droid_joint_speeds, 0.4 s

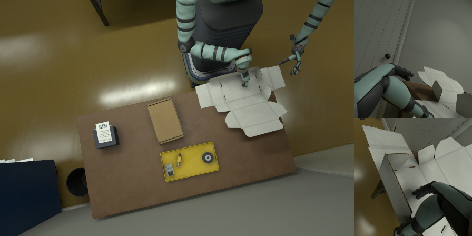R joints 31 13 -47 102 47 -106 69, 393 -2 744, -22 -10 -97, 89 38 -24, 76, tips 13 -3 104, 18 86 105, 3 86 104. L joints 13 58 -57 85 32 61 39, 406 250 772, 39 -89 -24, -83 -22 -52, 81, tips 12 8 104, 18 -87 105, 3 -88 105. Torso joints 236. Base. Camera 706 -438 1975, -13 3 -99, 22 97 0

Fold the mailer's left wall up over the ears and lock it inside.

[0.00, 0.00, 0.00, 0.00, 0.00, 0.00, 0.00, 0.06, 0.000, 0.000, 0.000, 0.000, 0.000, 0.000, 0.000, 0.000, 0.000, -0.05, -0.26, -0.05, -0.46, -0.08, 0.39, 0.15, 0.00, 0.000, 0.000, 0.000, 0.000, 0.000, 0.000, 0.000, 0.000, 0.000, 0.000, 0.000, 0.000, 0.000]
